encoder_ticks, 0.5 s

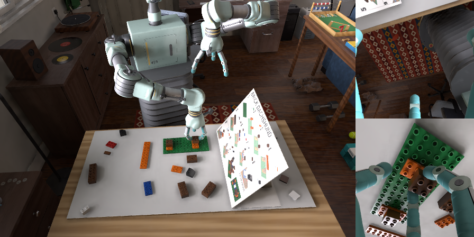R joints 95 1 -112 88 -107 81 -105, 463 61 62, -1 0 -100, 97 -23 -1, 44, tips 0 -43 145, 22 9 150, -21 9 150. L joints 121 43 -84 124 -99 123 -48, 342 177 352, 0 0 -100, 0 -100 0, 142, tips 0 82 147, 71 -41 147, -71 -41 147. Torso joints 353. Base. Camera 1195 -185 906, -71 16 -68, 27 96 -5
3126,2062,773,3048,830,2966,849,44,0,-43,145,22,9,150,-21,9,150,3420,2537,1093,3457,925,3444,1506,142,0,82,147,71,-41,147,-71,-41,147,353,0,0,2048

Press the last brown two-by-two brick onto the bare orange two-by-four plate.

3121,2060,763,3060,812,2955,861,29,0,-43,145,10,8,147,-10,8,147,3420,2537,1093,3457,925,3444,1505,142,0,82,147,71,-41,147,-71,-41,147,353,0,0,2048
